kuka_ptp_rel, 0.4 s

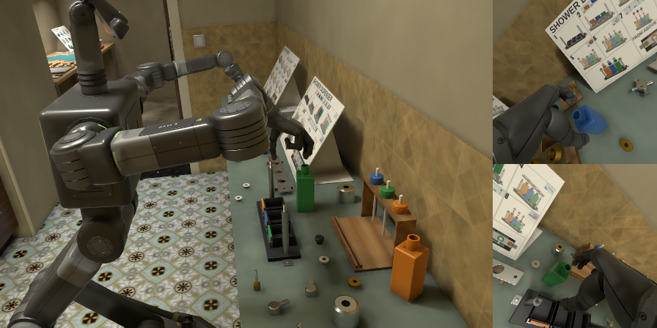R joints 102 13 -92 100 -119 90 -88, 491 32 1008, 1 -1 -100, 100 -9 2, 72, tips 15 3 125, 23 90 126, 6 90 125, -10 40 66, -21 39 60. L joints 51 88 -43 71 101 -59 -23, 440 646 973, 0 0 -100, -100 3 0, 71, tips 15 -4 125, 23 -90 126, 6 -90 125, -10 -40 66, -21 -39 60. Torso joints 277. Base. Camera 315 -964 1470, 5 90 -43, 99 -8 -7

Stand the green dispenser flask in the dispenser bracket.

R: PTP_REL {A1 -3.08, A2 -2.78, A3 -1.94, A4 -9.77, A5 -1.62, A6 -3.80, A7 -2.05}
R: GRIP(72.0)
L: PTP_REL {A1 -0.02, A2 0.09, A3 -0.01, A4 0.16, A5 0.01, A6 0.04, A7 0.10}
L: GRIP(71.4)
